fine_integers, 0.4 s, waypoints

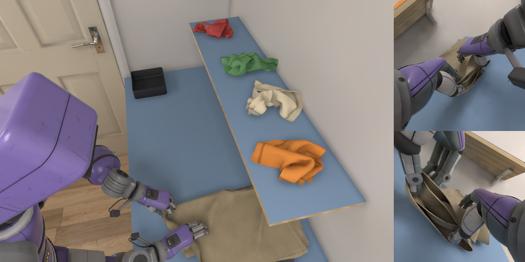R 413 37 799, 49 16 -86, 82 25 51, 78, tips 16 1 124, 21 94 125, 4 94 125, -13 94 121. L 335 121 835, 14 -4 -99, -95 28 -14, 0, tips 18 -43 124, 23 -57 125, 4 -55 125, -12 -51 122. Base. Camera 384 -259 1700, 13 64 -76, 97 -23 -3
41294,3713,79869,16361,22253,6187,7829,1644,60,12411,2120,9376,12517,415,9402,12519,-1260,9449,12132,33452,12077,83528,-18273,24431,-1770,0,1799,-4296,12374,2277,-5740,12525,446,-5529,12469,-1206,-5090,12193,0,0,0

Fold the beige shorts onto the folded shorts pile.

40068,3330,79734,16299,22224,6194,8076,1290,-189,12411,2117,9396,12514,420,9421,12520,-1256,9469,12130,33375,12076,83259,-18270,24441,-1758,0,2049,-7913,10203,1925,-3460,11429,488,-4408,11901,-1205,-5093,12194,-1,0,0
